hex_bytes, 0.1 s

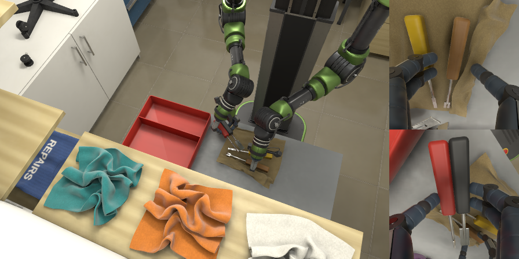R 48 1108 605, 3 99 -11, 89 2 46, 38, tips 0 -27 145, 12 28 146, -12 28 146. L 164 1136 463, 0 100 -1, -38 -1 -93, 46, tips 0 32 146, 12 -31 147, -12 -31 147. Base. Camera 1183, -7 88 48, 100 8 0

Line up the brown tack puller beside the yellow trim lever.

800800800800800800D108008008008008008008008008008017DE8048008008005ED800800800800800800800800800800800800
